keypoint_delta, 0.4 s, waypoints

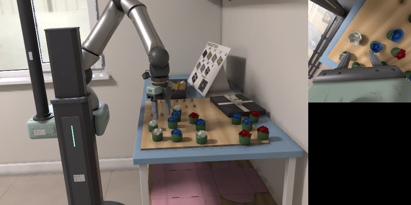R 9 387 1122, 0 100 1, 70 0 71, 58. Camera 475, -2 29 96, 100 6 0

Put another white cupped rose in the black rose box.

R485508420491499509507500490
